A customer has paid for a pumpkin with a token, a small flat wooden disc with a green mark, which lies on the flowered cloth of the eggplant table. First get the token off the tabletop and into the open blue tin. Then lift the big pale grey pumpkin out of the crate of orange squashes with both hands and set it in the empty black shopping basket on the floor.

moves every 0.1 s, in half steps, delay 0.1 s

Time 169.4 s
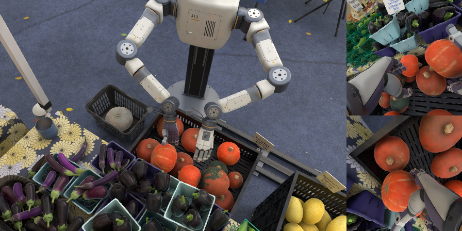C557 R503806400489531406516594529096t515463606i521630607m504631608r488631604l470624584e455735490 L541801396485598490513512598056t515488624i521417625m504417625r488417622l472414609e627732452

L504528519501474520500
L505528521499474519500
L506526519499474519500
L504528519498474520500e506532512
L504528519500474522500e504532512
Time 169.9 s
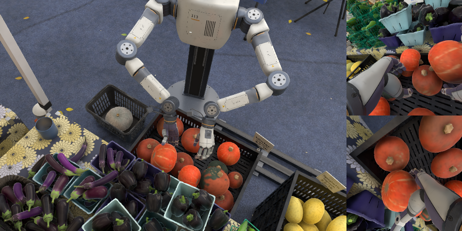C557 R503806400489531406516594529096t515463606i521630607m504631608r488631604l470624584e455735490 L541808401471595485487512598057t515489624i521417625m504417625r488417622l472414609e629742455

L504528519501474520500e504532512
L504526519499476519500e501534513
Ri500489507 L503524517499480516500
L503518514499484512500
L501510506500490507500
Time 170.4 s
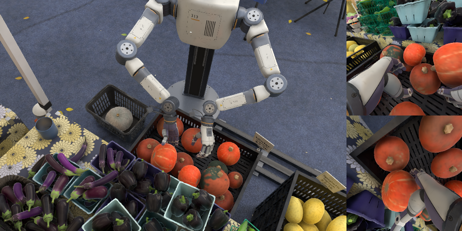C557 R503806400489531406516594529096t515463606i521630607m504631608r488631604l470624584e455735490 L542814405460588477465509593057t515489624i521417625m504417625r488417622l472414609e630750458

hold
hold
hold
Ri500488507 L500508500501496503500
L500516500500490507500
L498524499500486510500
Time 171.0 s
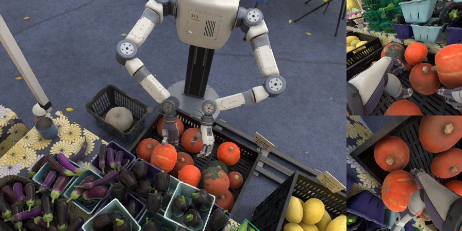C557 R503806400488531406516594529096t515463606i521630607m504631608r488631604l470624584e455735490 L542816406457587474459507591057t515489624i521417625m504417625r488417622l472414609e629753459

L498522496499484512500
L498524499500484510500
L497524501499486512500
L497528498499486512500
L493530495500486510500e481520506
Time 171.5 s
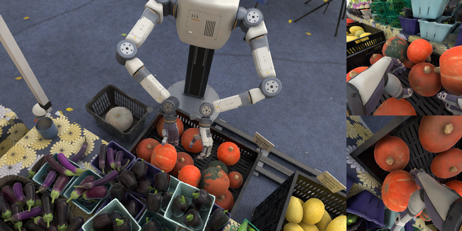C557 R503806400488531406516594529096t515463606i521630607m504631608r488631604l470624584e455735490 L541821406453583469448503585057t515489624i521417625m504417625r488417622l472414609e627758461

L492536494501490506500e478518504
L492536494501496503500e481516504
Ri500488508 L492526494e483512503
L490510493e486504500
R500496490 L490500490
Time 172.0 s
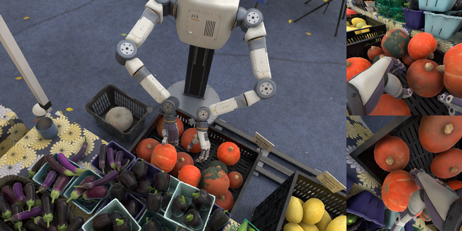C557 R503806400488531406516594529096t515463606i521630607m504631608r488631604l470624584e455735490 L540829404451580466442500581057t515489624i521417625m504417625r488417622l472414609e623763462

R498496489i500487508 L488498492
R499496487 L488500492
R497496486 L490500493
R497496486i500486508 L490502493
R496494485 L490500493
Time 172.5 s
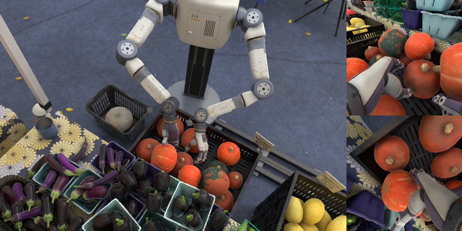C557 R503806400489532406515594530096t515463606i522631607m504631608r488631604l470624584e456735489 L537829402451580466442500582057t515489624i521417625m504417625r488417622l472414609e619763462

Ri499485508
hold
Ri499484508 L497502498t501500500
Ri499485508 Li501501501
hold
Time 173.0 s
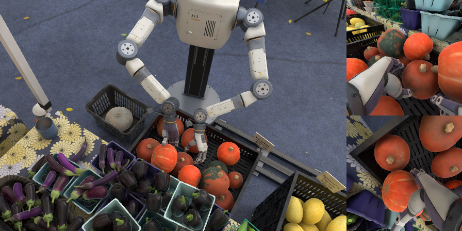C557 R503806399489532406515594530096t515463606i521630607m504631608r488631604l470624584e456735489 L536829402452580465442500581057t514489624i521417625m504417625r488417622l472414609e619763462

R498496489
Lt502500500
hold
Lt503500500
L494502498
